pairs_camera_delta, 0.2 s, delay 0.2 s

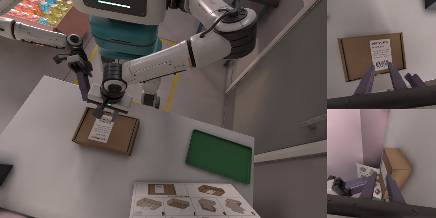R -317 -43 671, 28 95 -15, -7 17 98, 30. L -222 29 635, -37 43 82, -92 -32 -25, 40. Base. Camera 1548, 12 -40 -91

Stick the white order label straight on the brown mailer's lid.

R: position x=+0 y=+0 z=+0 rotation rx=+0.1 ry=+0.0 rz=+0.0 | L: position x=+31 y=-3 z=-34 rotation rx=+0.6 ry=+0.2 rz=+0.1 grip=-1 | base forward=+0 left=+0 turn_left=+0.0
